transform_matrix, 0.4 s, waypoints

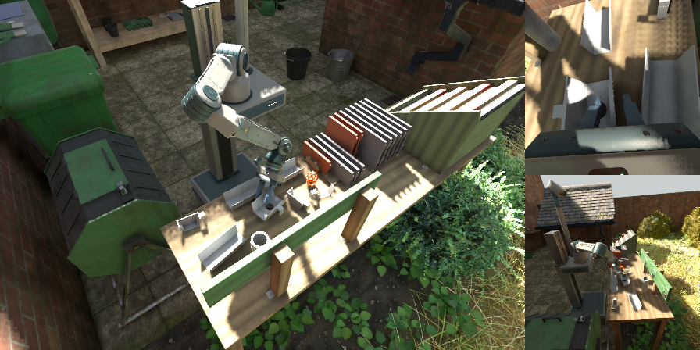R 488 -164 58, 29 -60 -75, -96 -18 -22, 34. Base. Camera 1015 -572 965, -52 40 -75, 60 80 1
matrix: -0.001 -0.958 0.286 0.488 -0.780 -0.178 -0.599 -0.164 0.625 -0.224 -0.748 0.058; gripper: 0.034
base: 0.000 0.000 0.000

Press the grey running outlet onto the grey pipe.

matrix: 0.000 -0.957 0.289 0.489 -0.781 -0.181 -0.598 -0.165 0.625 -0.225 -0.747 0.055
